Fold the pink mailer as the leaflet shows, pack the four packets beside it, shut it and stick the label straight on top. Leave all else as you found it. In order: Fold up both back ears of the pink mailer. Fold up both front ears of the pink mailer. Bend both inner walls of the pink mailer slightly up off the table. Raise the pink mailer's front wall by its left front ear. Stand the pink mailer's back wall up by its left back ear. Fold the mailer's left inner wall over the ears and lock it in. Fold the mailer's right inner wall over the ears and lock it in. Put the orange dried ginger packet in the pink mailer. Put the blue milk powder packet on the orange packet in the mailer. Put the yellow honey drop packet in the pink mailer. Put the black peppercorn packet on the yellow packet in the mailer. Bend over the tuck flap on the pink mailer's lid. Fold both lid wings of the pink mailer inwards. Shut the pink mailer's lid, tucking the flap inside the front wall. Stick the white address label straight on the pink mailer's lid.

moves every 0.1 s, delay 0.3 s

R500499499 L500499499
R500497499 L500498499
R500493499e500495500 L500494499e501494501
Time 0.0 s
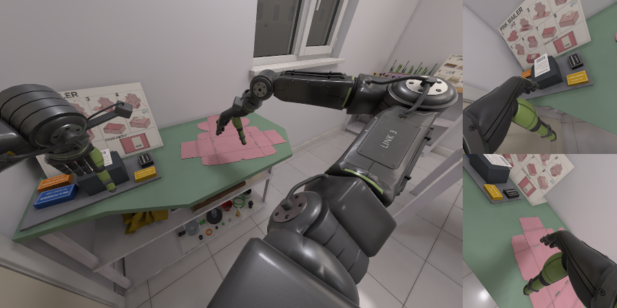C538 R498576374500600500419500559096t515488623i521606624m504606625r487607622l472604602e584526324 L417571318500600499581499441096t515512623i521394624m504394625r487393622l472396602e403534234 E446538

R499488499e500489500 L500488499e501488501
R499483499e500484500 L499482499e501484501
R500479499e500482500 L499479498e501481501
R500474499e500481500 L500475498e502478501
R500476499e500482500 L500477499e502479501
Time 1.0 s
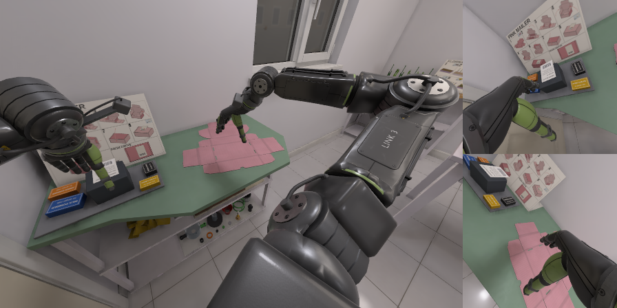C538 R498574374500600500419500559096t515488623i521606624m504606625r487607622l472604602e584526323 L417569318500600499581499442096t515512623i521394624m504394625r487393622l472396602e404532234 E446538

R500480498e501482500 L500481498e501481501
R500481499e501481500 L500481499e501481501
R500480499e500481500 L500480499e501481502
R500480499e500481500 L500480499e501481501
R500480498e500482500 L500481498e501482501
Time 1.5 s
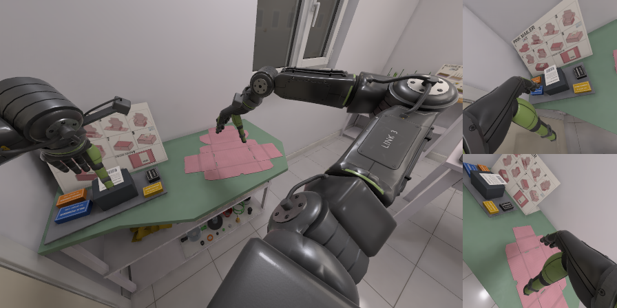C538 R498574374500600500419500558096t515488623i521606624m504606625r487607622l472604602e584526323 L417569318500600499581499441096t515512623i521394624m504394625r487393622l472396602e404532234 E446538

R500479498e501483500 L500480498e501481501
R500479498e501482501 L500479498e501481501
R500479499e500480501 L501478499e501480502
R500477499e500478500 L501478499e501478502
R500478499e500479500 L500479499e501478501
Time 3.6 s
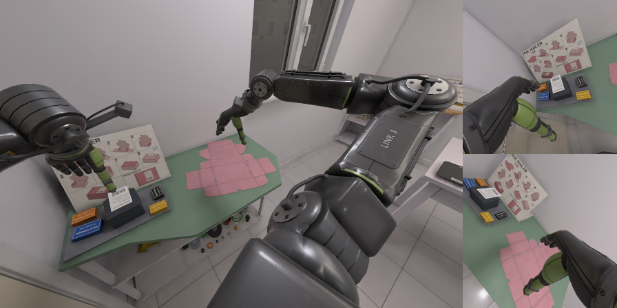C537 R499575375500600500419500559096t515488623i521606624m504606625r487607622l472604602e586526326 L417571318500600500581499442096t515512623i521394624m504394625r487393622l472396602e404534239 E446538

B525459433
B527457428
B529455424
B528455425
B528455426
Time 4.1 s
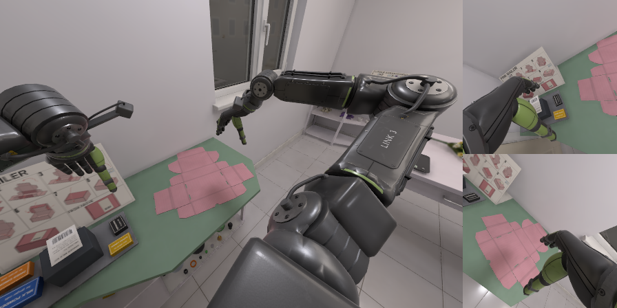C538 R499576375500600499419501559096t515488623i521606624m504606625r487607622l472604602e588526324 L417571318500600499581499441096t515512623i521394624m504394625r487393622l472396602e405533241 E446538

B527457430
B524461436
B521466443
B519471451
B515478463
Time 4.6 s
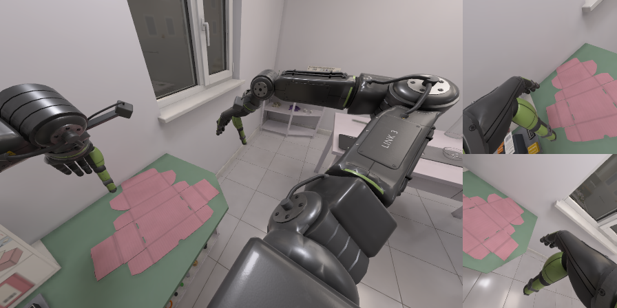C538 R499576374500600499419501559096t515488623i521606624m504606625r487607622l472604602e587526322 L417571317500600499581499441096t515512623i521394624m504394625r487393622l472396602e404533238 E446538

B510485475
B505493488
hold
hold
hold
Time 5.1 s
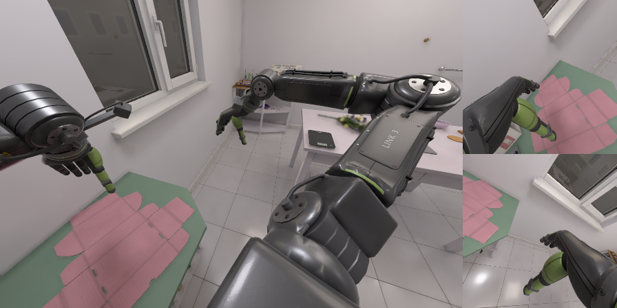C538 R498576373500600499419500559096t515488623i521606624m504606625r487607622l472604602e584526321 L417571316500600499581499442096t515512623i521394624m504394625r487393622l472396602e403533232 E446538

hold
hold
hold
hold
hold
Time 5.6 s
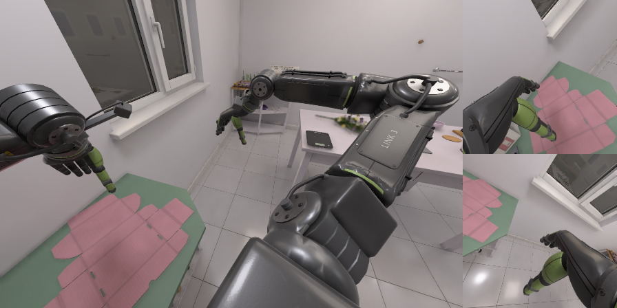C538 R498576374500600500419500559096t515488623i521606624m504606625r487607622l472604602e584526324 L417571318500600499581499441096t515512623i521394624m504394625r487393622l472396602e404534235 E446538

hold
hold
L501499499
L502500499501500498500
L504502499501500495500
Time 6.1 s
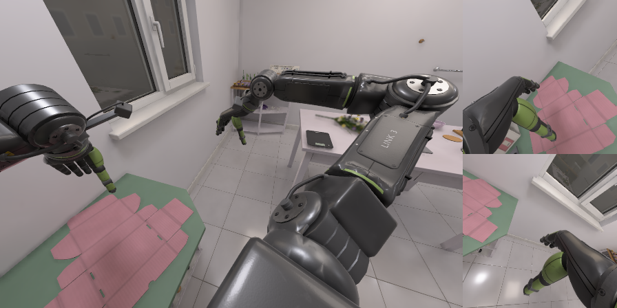C538 R498576374500600500419500559096t515488623i521606624m504606625r487607622l472604602e584526323 L417571317500600499581499441096t515512623i521394624m504394625r487393622l472396602e403534234 E446538

L506503499502499492500e498501498
L509504499503499489500e497500496
L513504498504498485500e495502494
L516505498505497481500e493504492
L518503499506497478500e492505491
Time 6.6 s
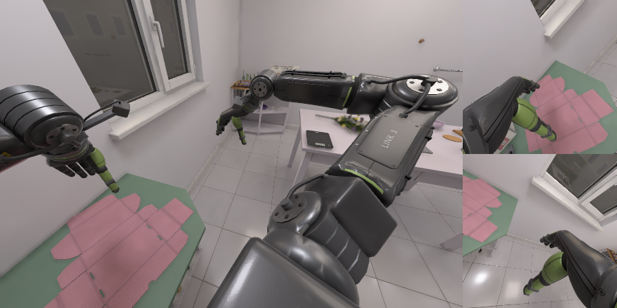C538 R498576374500600499419500559096t515488623i521606624m504606625r487607622l472604602e584526323 L419573318509600501581493442096t515512623i521394624m504394625r487393622l472396602e402534233 E446538

L520501499506495475500e492505490
L522497498506493471500e491506489
L523492497506492468500e490506487
L524486497505490465500e490506485
L521480498504488462500e490507484
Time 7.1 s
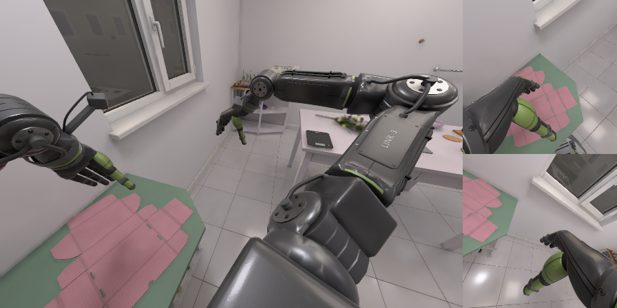C538 R498576374500600500419500559096t515488623i521606624m504606625r487607622l472604602e584526323 L431574319547587513577467446096t515512623i521394624m504394625r487393622l472396602e397537227 E446538

L517473498504486459500e489509482
L512466498503483455500e489509481
L504461499501482453500e489510478
L494457499500481451500e490510478
L482455499498479448500e490511476
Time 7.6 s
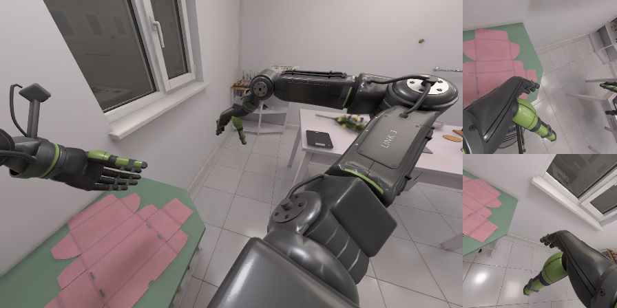C538 R498576374500600500419500559096t515488623i521606624m504606625r487607622l472604602e584526323 L443562319586535536549424457096t515512623i521394624m504394625r487393622l472396602e391541217 E446538

L470456498496479446500e491512476
L458459497495478445500e492512475
L448467495494478444500e493512473
L438474492493478443500e494512472
L431486489492478442500e495512472
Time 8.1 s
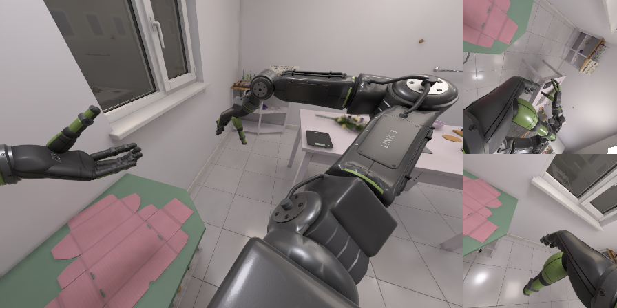C538 R499576374500600500419500559096t515488623i521606624m504606625r487607622l472604602e584526323 L434536321560459569477409466096t515512623i521394624m504394625r487393622l472396602e386546204 E446538

L428498485492478442500e497510474
L427511480492478443500
L430524475492478443500
L438532471492478445500
L444543466492478446500e501509474
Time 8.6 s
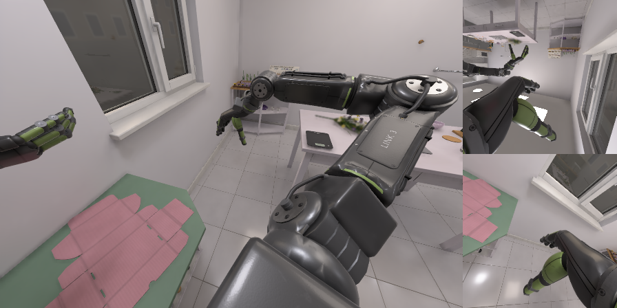C538 R499576374500600500419500559096t515488623i521606624m504606625r487607622l472604602e585526323 L399528318478450584422457454096t515512623i521394624m504394625r487393622l472396602e384550191 E446538

L452548462492478448500e502509474
L461552458492478450500
L471551454492477454500
L478548449492476456500
L484541446493476460500
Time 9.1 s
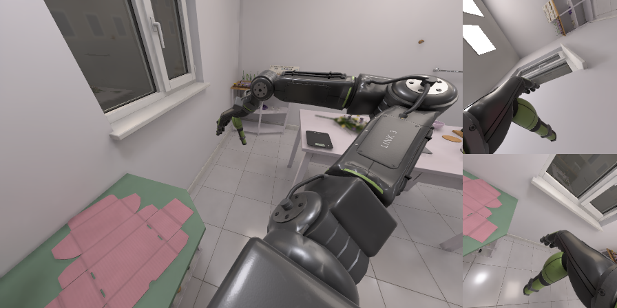C538 R499577375500600500419500559096t515488623i521606624m504606625r487607622l472604602e585526324 L361554298425527560448531421096t515512623i521394624m504394625r487393622l472396602e385556174 E446538

L489536443493477464500
L493529443493478468500e509502473
L498521445494479472500e509502477
L503517449494481475500e510500477
L506511455495484478500e510500479
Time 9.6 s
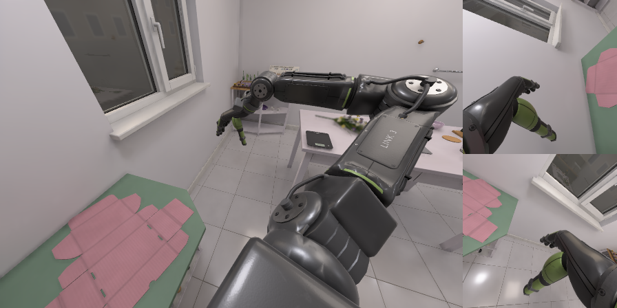C538 R499576375500600500419500559096t515488623i521606624m504606625r487607622l472604602e585527324 L352581268451584523516534407096t515512623i521394624m504394625r487393622l472396602e390557158 E446538

L508509460495486481500
L509507467496489484500
L508504475497491488500
L506502480497493491500
L505501487498496494500
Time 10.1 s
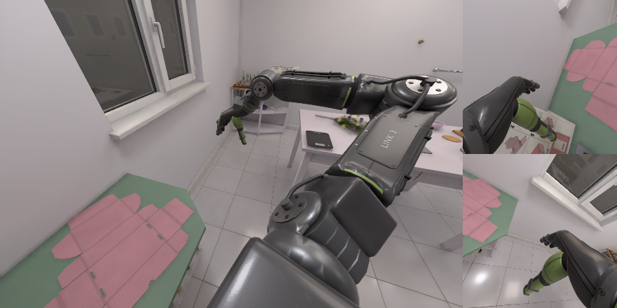C538 R499576375500600500419500559096t515488623i521606624m504606625r487607622l472604602e585526324 L356589243488599504555510417096t515512623i521394624m504394625r487393622l472396602e395557147 E446538

L503500493499498497500
hold
hold
hold
hold
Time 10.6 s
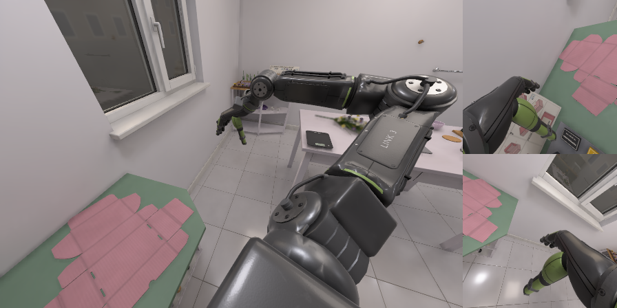C538 R499576375500600500419500559096t515488623i521606624m504606625r487607622l472604602e584526324 L359590235500600500563500422096t515512623i521394624m504394625r487393622l472396602e397556144 E446538

hold
L501498499
hold
L500499499
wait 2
E504501
E521504
E550509
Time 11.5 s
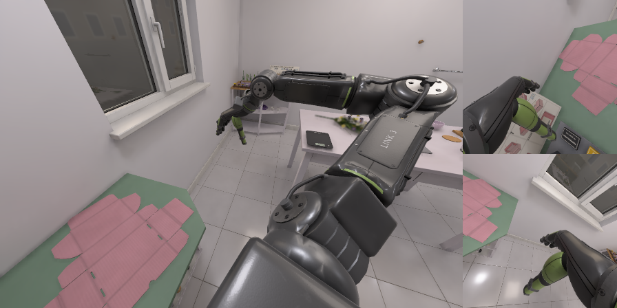C538 R499576375500600500419500559096t515488623i521606624m504606625r487607622l472604602e585526324 L359590235500600500563500422096t515512623i521394624m504394625r487393622l472396602e397556144 E446538

E584514
E614519
E633523
E641525
E637524
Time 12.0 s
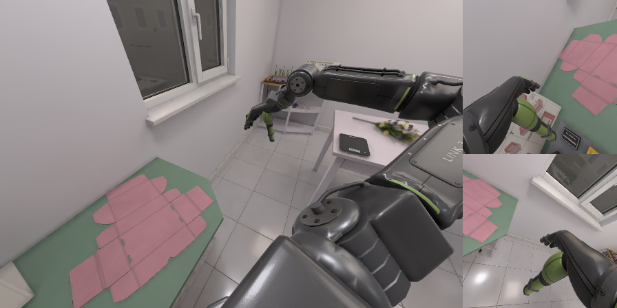C541 R543575369500600500440500580096t515488623i521606624m504606625r487607622l472604602e609525294 L368589278500600500537500407096t515512623i521394624m504394625r487393622l472396602e376555180 E464541

E619521
E589516
E553509
hold
hold
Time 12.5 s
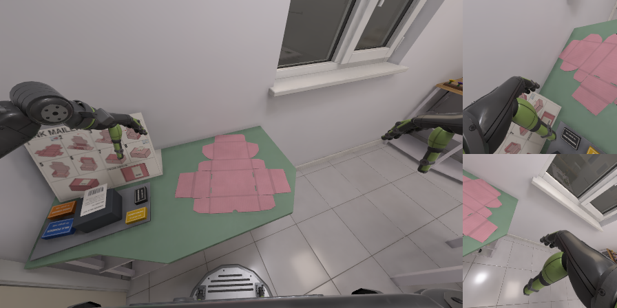C548 R622572311500600500505500600096t515488623i521606624m504606625r487607622l472604602e626523211 L429587352500600500469500405096t515512623i521394624m504394625r487393622l472396602e373553272 E504548

hold
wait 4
Li499500500m500507500r500502500
Li497500500m500533494r500520501l501508504
Li495500500m501556473r501552487l503537506
Li495500500m502552457r502563457l507561486
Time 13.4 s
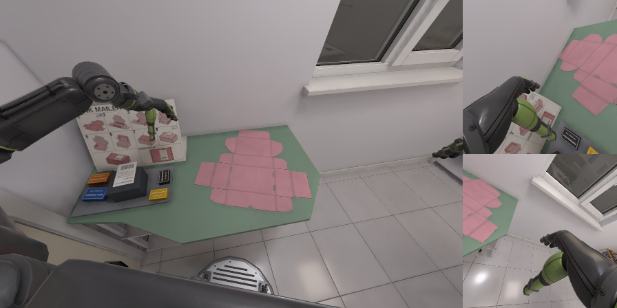C548 R628572300500600500514500599096t515488623i521606624m504606625r487607622l472604602e623523200 L440586358500600500461500408096t515512623i521394624m504394625r487393622l472396602e377553283 E509549

Lm502529460r502543447l507555457
Lr502515460l504527453
Lm501502491r501501486l501504471
Lm500500495r500500498l500499493
Lm500500496r500500497l500500497
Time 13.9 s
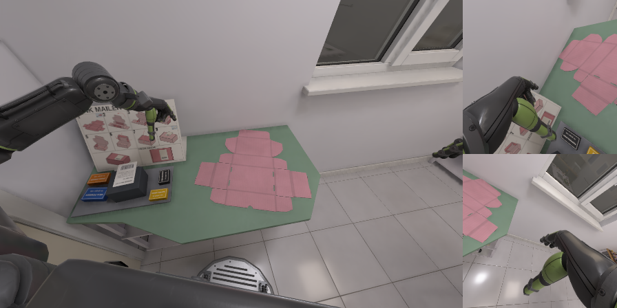C548 R628572300500600500514500599096t515488623i521606624m504606625r487607622l472604602e623523200 L440586358500600500461500408072t515512623i515395624m506456582r489460576l480462578e377553283 E509549

Ll500500498
Ri499500500m500493500r500499500 Lr500500498
Ri497500500m500467494r500480501l501492504 Lr500500499
Ri495500500m501444473r501448487l503463506
Ri495500500m502448457r502437457l507439486
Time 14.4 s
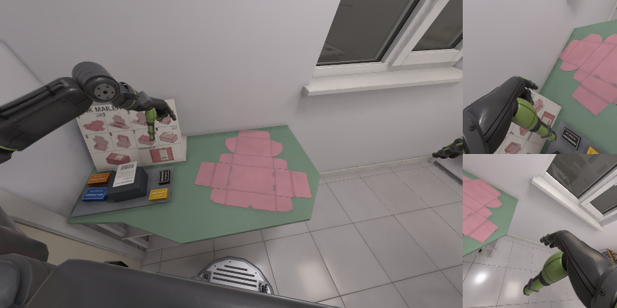C548 R628572300500600500514500599096t515488623i521606624m504606625r487607622l472604602e623523200 L440586358500600500461500408072t515512623i515395624m506457574r490460567l479461560e377553283 E509549

Rm501471460r502457447l506445457
Rr502485460l504473453
Rm501497491r501498486l501496471
Rm501500494r500500498l500501493
Rr500500497l501500497
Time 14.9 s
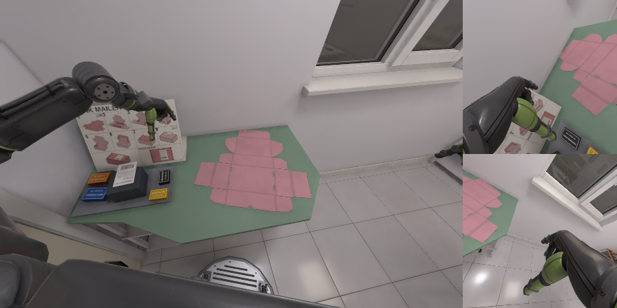C548 R628572300500600500514500599072t515488623i516605624m505545586r489541584l478543590e623523200 L440586358500600500461500408072t515512623i515395624m506457574r490460566l479461560e377553283 E509549

Rl500500498
R499500500t500503501i500494501 Lt500497501i500506501
R492507507500495500500t500512501i500483498 L504505501500504499500t500488501i500517498
R483516516501488501500i500483497 L510512503500510499500i500517497
R480522522502485501500t500512500i500485489 L514516505501512499500t500488500i500515489
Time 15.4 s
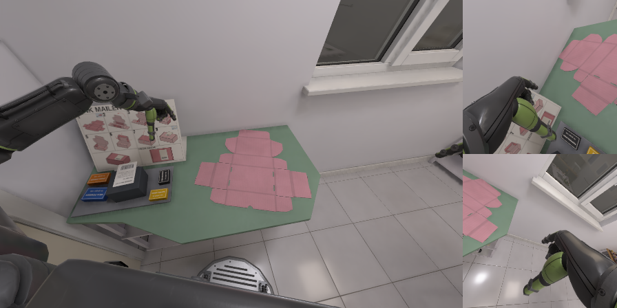C548 R628572300500600500514500599072t515488623i515605624m507544574r490540567l479539560e623523201 L440586358500600500461500408072t515512623i515395624m506457574r490460566l479461560e377553283 E509549

R480522524502484501500t500509496i501487485 L515517506501513498500t500491496i501513485
R479521523502484501500t500511490i501489488 L514516505501513498500t500489490i501511488
R478522522502485501500t500512483i501490493 L514516504501513498500t500488483i501510493
R478521522502485501500t500510485i501491498 L513516504501512498500t500490485i501509498
R478521522502484500500t501511491i501494499 L513517505501512499500t501490491i501506499
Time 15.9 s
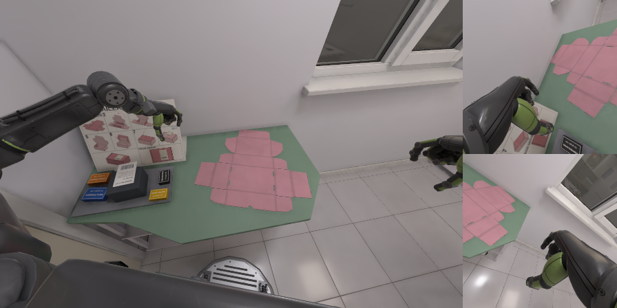C548 R619582310498600501490498600041t515505623i516578611m507544574r490540566l479539560e631536212 L446594360502600501444502417041t515495623i516421611m506457574r490460566l479461560e379556286 E509549

R478522522502484500500t501510497i500496500 L514516505501513499500t501490497i500504500
R478522522501485501500t500503499i500496499 L514516504501513498500t500497499i500504499
R479521522501485501500t500497500i500499500 L513516504501512498500t500502500i500501500
R478521522502485501500t501500500 L513515505501512498500t500499500
R477521522502484501500t501502500 L514516505501513498500
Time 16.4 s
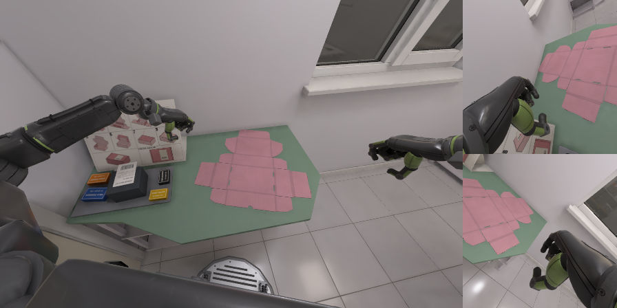C548 R607594323496600504462495592018t516522606i517568607m507544574r490540566l479539560e633562229 L454603364505600501425505434019t516478606i517432607m506457574r490460566l479461560e384560292 E509549

R479521521502484500500 L514516504501513498500
R479521521502485500500t500502500i500498500 L514516504501512498500t500498499i500503499
R478521522502485501500t500508498i501491497m500500498r500501498l500500498 L514515504501512499500t501491498i502509497m500500497r500500498l500499498
R478521522502485501500t500501500i500499500m499500500r500501500l501500500 L514516505501513499500t501499500i500501500m500499500r500499500l501500500
R479521522502485501500t500501501i499503501m500500501 L514516505501513498500t501499501i500497501m500500501
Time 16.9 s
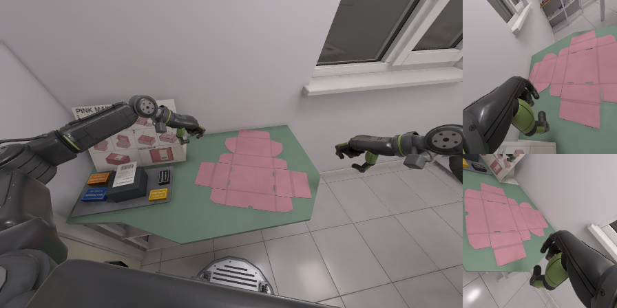C548 R596607335493600504436492577017t517523606i517567607m507544574r490540566l479539560e627579246 L462613366509600501412508453017t516476606i517433607m506457574r490460566l479461560e390567298 E509549

R479521522501485501500t500499501r500500501l500500501 L514517504501512498500i499494502r500500501l500500501
R478521521501485501500 L514517505501512498500
R479522521502485500500i500501500 L514519505501512499500
R479524522502485500500 L516521506501512499500
R480525521502487500500 L515523507501510499500
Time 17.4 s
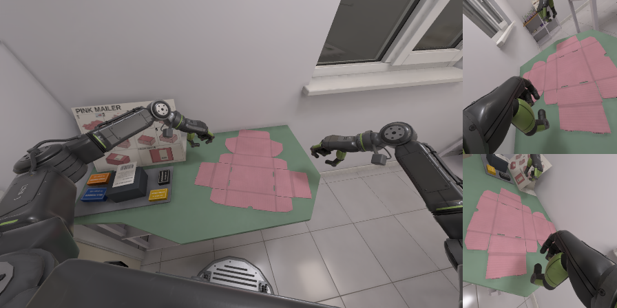C548 R584619348489599504417489555014t517526606i517567608m507544574r490541566l479539559e615587264 L470623369512599500404511475014t517473606i518433607m506457574r490460566l479461559e401573305 E509549

R481526519502489501500 L514525506501507499500
R483529516501492500500 L513526505501504499500
R485531514501496500500 L512526506501503500500
R488531511501498500500 L511525506e527507508
R490530509 L511524505
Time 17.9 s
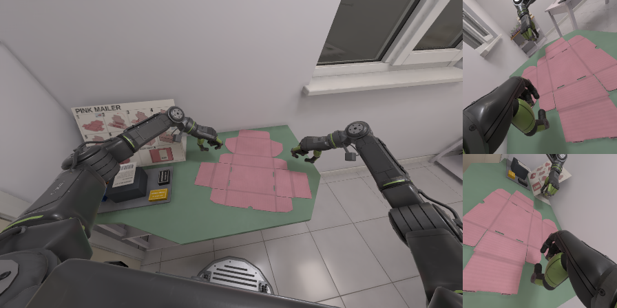C548 R573634359486599504406486532014t517527606i517568608m507544574r490540566l478539560e600590280 L478636373514599499401514494014t517473606i517432608m506457575r490460566l478461559e415581310 E509549

R494519506 L507516503
R497507501 L503506500
R499500499
R499499498
hold
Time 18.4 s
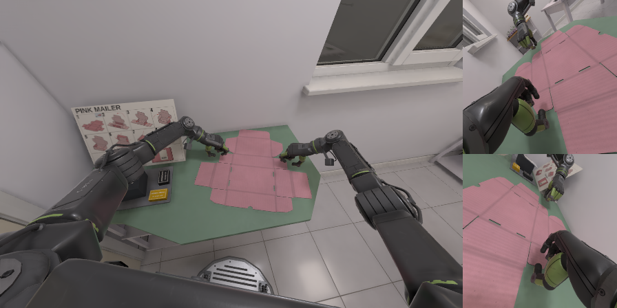C549 R567648365486599504405486529014t517527606i517568608m507544574r490540566l478539560e590590287 L483648376514599499401514496014t517473606i517432608m506457575r490460566l478461559e425584312 E509549

hold
hold
hold
R500498498
R500497497 L500498498
R499497497
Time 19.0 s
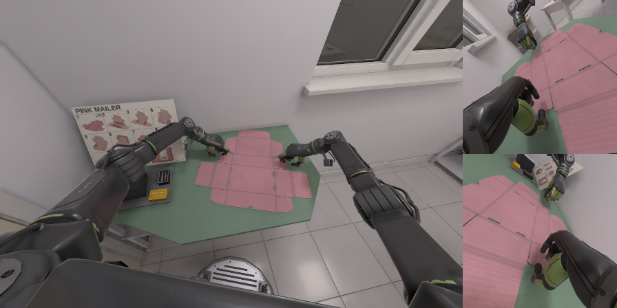C548 R567648365486599504405486529014t517527606i517568608m507544574r490540566l478539560e589590287 L483648376513599499401513495014t517473606i517432608m506457575r490460566l478461559e425584312 E509549

hold
hold
hold
R500498497 L499499497 B501500500
R499498494 L499499494 B504500500
R499499491 L499499491 B507500500
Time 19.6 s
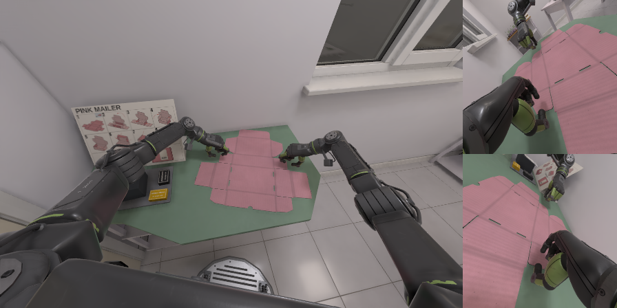C548 R567648365486599504405486530014t517527606i517568608m507544574r490540566l478539560e590590286 L483648376513599499401513495014t517473606i517432608m506457575r490460566l478461559e425584312 E509549

R498499489 L499499489 B510500500
R498500487 L498499488 B512500500
R498499487 L498499487 B513500500
R498499486 L497499486 B513500499
R498499487 L497499486 B512500499
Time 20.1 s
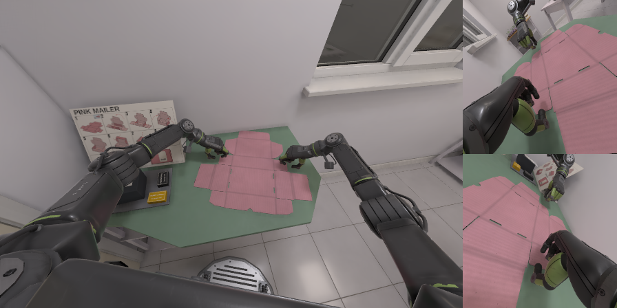C548 R567648360487599504405486530014t517527606i517568608m507544574r490540566l478539560e594594281 L483648372513599499401513495014t517473606i517432608m506457575r490460566l478461559e419585310 E509549

R498499489 L499498488 B510500500
R498498492 L499498492 B508500500
R499498494 L499499495
hold
hold
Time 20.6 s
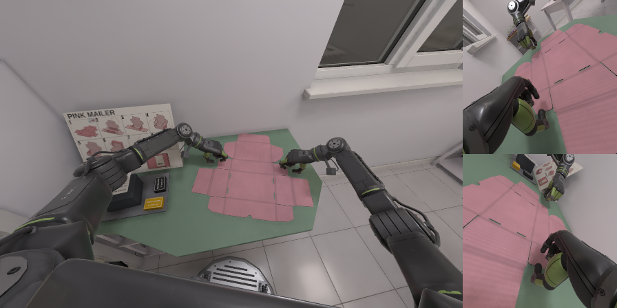C548 R566648355487599504405486529014t517527606i517568608m507544574r490540566l478539560e598597275 L482648366514599499401513495014t517473606i517432608m506457575r490460566l478461559e413586306 E509549

hold
hold
hold
hold
hold
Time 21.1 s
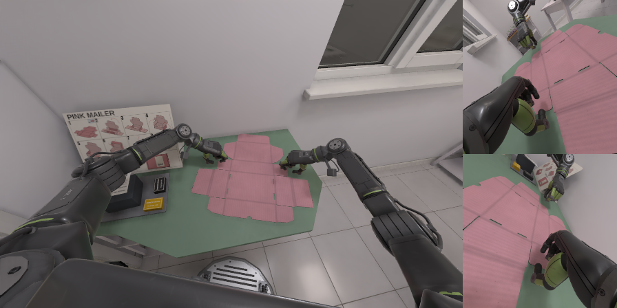C548 R566648354486599504405486529014t517527606i517568608m507544574r490540566l478539560e599597275 L482648365514599499401514495014t517473606i517432608m506457575r490460566l478461559e413586307 E509549

hold
R501507510500501500500 L504508508501500500500
R501516520 L508518516502501500500
R498520516 L509522512502501500500
R496519505500501499500 L506520504
R495511499 L505511498
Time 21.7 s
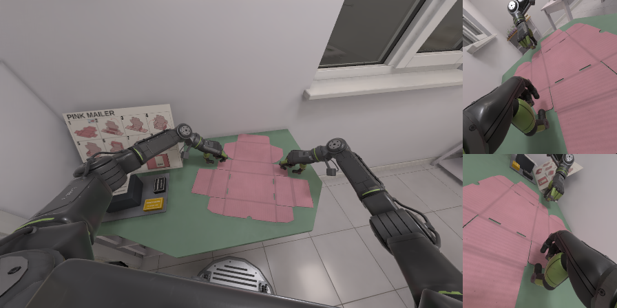C548 R566650358486599504406486530014t517527606i517568608m507544574r490540566l478539560e594596280 L483651368514599500401514496014t517473606i517432608m506457575r490460566l478461559e419588309 E509549

R494505497500500499500 L505502497
R493504498 L506502497t500501501
R493504499t501499502 L507502498
R493503499t502499502 L506501498
R494500498 L506498497
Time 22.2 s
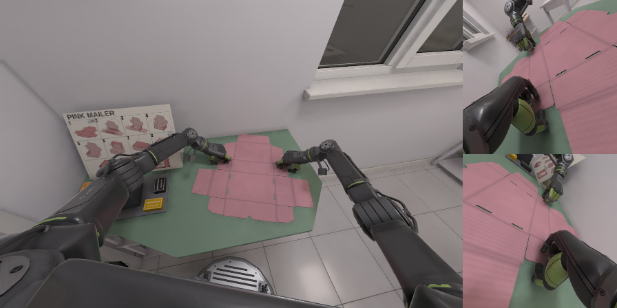C548 R564656361487599504406487531013t516527605i517568608m507544574r490540566l478539560e590596283 L486657371513599501401514497014t517473606i517432608m506457575r490460566l478461559e424590309 E509549

R494497498 L505495497
R494494498 L505491497
R493490498 L506487497500500498500t501497498
R493486498501500502500t502503498 L507485497
R491484499501500503500t502505497 L509484496500500498500t501496497
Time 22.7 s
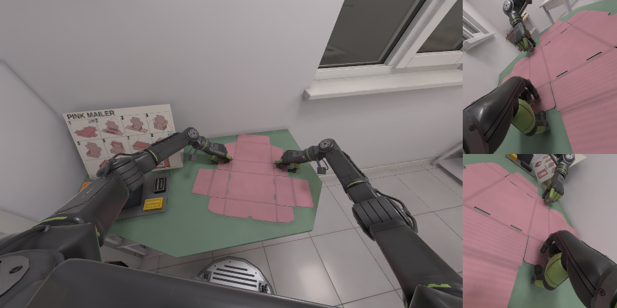C548 R563655361488599503406487531017t517524608i517568608m507544574r490540566l478539560e590596282 L487656370513599501401513497017t517476608i517432608m506457575r490460566l478461559e423589309 E509549

R488483500501500503500t502506496 L511483496500500497500t501495497
R485483500501500503500 L514483496500500497500t501494497
R482484500501500503500t501508496 L517484496500500497500e503495504
R480488501500500503500t501509496 L519487496500500497500t501493498e504496504
R478492501500500504500t502509497 L519491496500501497500e506499503
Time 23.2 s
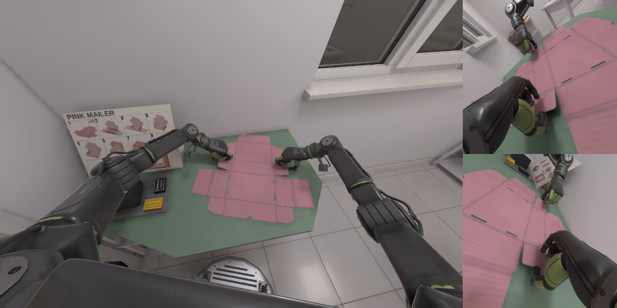C548 R561648361485599505406485531019t517522608i517568608m507544574r490540566l478539560e593596281 L489649370516599502401516496018t517477607i517432608m506457575r490460566l478461559e420587309 E509549

R478495502501500505500t501507498 L519495496500500496500t501495500
R478498502501500505500t501505501 L520497496500500494500
R478500501502500506500t500501503 L521499495500500493500t501500503
R477502501502500507500t499498504 L522501495500500493500t500502504
R477505501502500508500t499495504 L523505495500500492500t500504505
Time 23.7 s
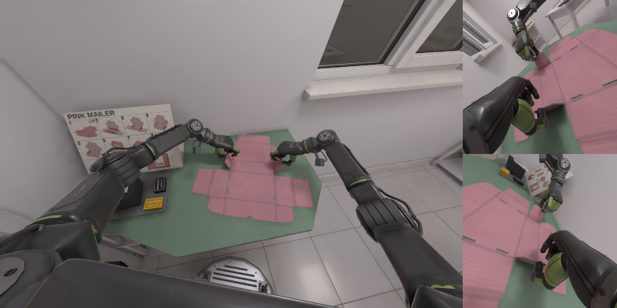C548 R552641363479598506407478531009t519532600i517568608m507544574r490540566l478539560e591597282 L498642370522598502402522496010t518469602i517432608m506457575r490460566l478461559e423587311 E509549

R476505501503500509500t499495504 L523507495500500490500t500505503
R479509500503500509500t499495504 L521509495501500490500t500504502
R481514500503500509500 L518514495501500490500
R486516500503500508500t500497502 L513516496500500492500t500502500
R491516500502500506500t500498501 L509515498500500494500
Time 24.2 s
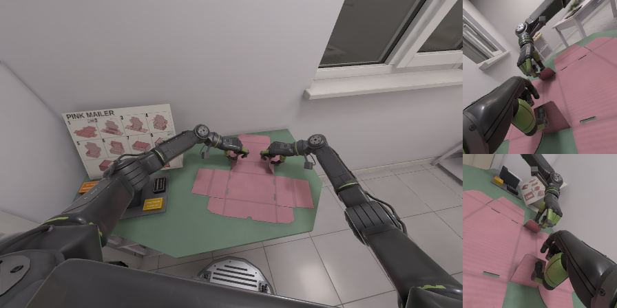C548 R539643364465593510411464529012t517528606i517568608m507544574r490540566l478539560e584602281 L511644367537593502407537497013t518472607i517432608m506457575r490460566l478461559e429594308 E509549

R496512499501500503500t500499500 L505511499501500496500
R498507499501500501500 L501508498t499501500
Rt500500499 L500503499t499500500
L500502499
R499505499t500500499 L500502500
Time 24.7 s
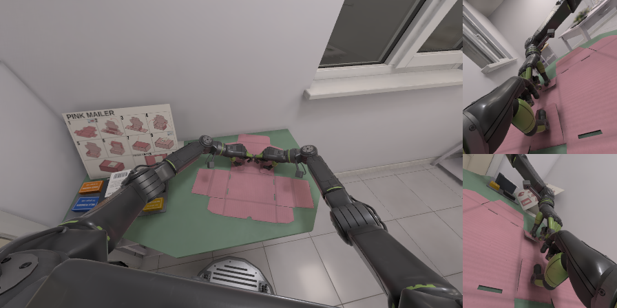C548 R534650365455588513416453528015t517525608i517568608m507544574r490540566l478539560e578603282 L516651366547588503412547497015t518474607i517432608m506457575r490460566l478461559e437599306 E509549

hold
hold
R510488497498500495500 L489486501499500506500e484487506
R521474495496500489500 L478471501499500513500
R522470488496500486500e533488492 L475469494500500516500
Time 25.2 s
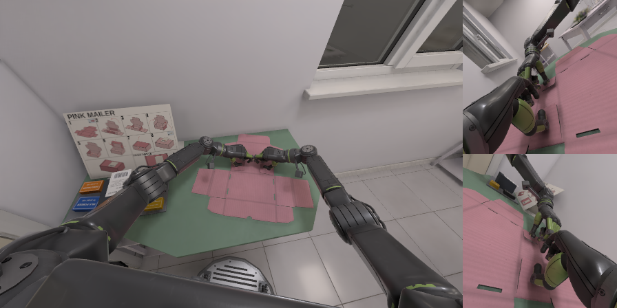C548 R534650366456589514416454528014t518526606i517568608m507544574r490540566l478539560e578603283 L516652367547588503412547497015t517474607i517432608m506457575r490460566l478461559e437599307 E509549

R516477478495500485500e532491489 L478477483500500516500
R510483467495500486500 L482484471499500515500t501499500
R504488460496500488500t500501500 L485489462499500514500
R502493454498500492500 L485494457499500508500
R503498452 L484498455e467492486
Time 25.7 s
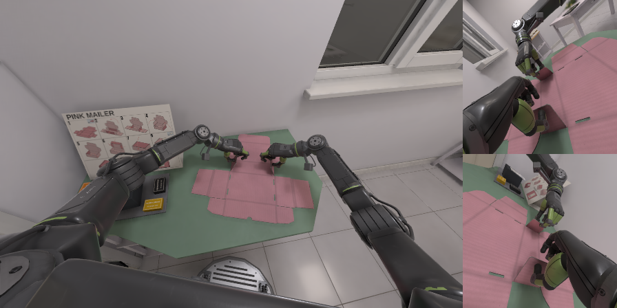C548 R544640358478597507408477531015t517526606i517568608m507544574r490540566l478539560e594600276 L505641362524597502403524497015t517474607i517432608m506457575r490460566l478461559e418586309 E509549

R505500452 L483500453e468494483
R506501452499499501500 L482501455500500500500
R510505456 L479507459
R514511461 L476512466
R518517467 L474516473
